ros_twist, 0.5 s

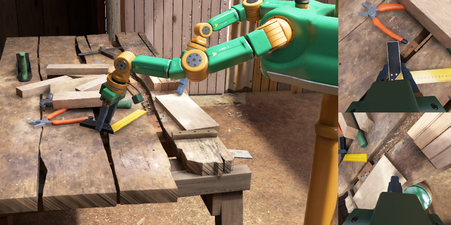R 438 52 34, 11 46 -88, 3 -89 -46, 0. L 503 398 18, 37 4 -93, 9 -100 -1, 35. Camera -412 1459 655, 49 -78 -39, -84 -54 1

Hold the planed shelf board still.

right_twist: {linear: {x: 0.000, y: 0.000, z: 0.000}, angular: {x: 0.00, y: 0.00, z: 0.00}}
right_gripper: {position: 0.000}
left_twist: {linear: {x: 0.001, y: 0.000, z: 0.077}, angular: {x: 0.00, y: 0.00, z: 0.00}}
left_gripper: {position: 0.000}
